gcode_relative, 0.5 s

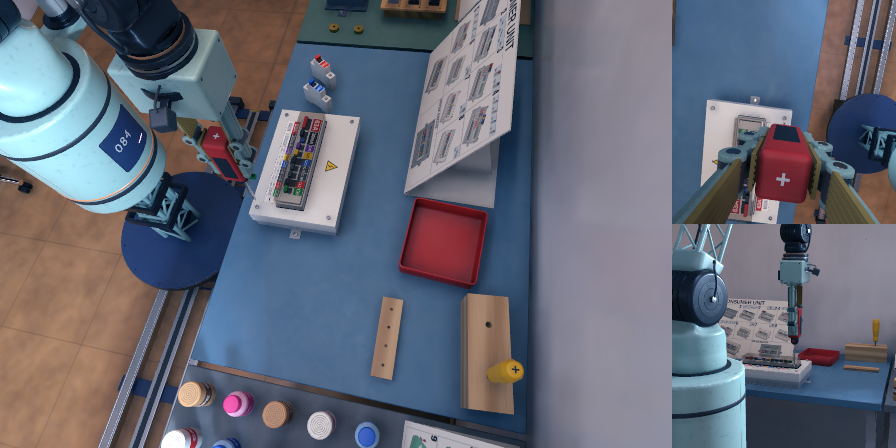R 527 -131 232, 0 0 -100, -100 0 0, 41. Camera 838 -455 794, -17 38 -91, 97 20 -10

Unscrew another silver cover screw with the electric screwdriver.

G91 G1 X0.2 Y103.5 Z3.2 A0.0 B0.0 C0.0 S32.7
